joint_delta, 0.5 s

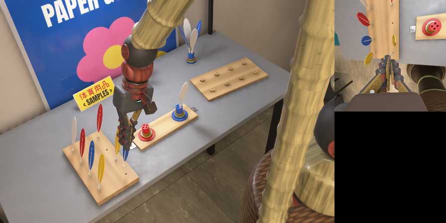R joints -39 5 39 102 32 31 -4, 378 381 147, -8 29 -95, 27 -92 -30, 0. Torso joints 285. Base. Camera -275 441 873, 69 -20 -70, -34 -94 -7

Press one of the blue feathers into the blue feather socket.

R509497497501495507497500 B500500500
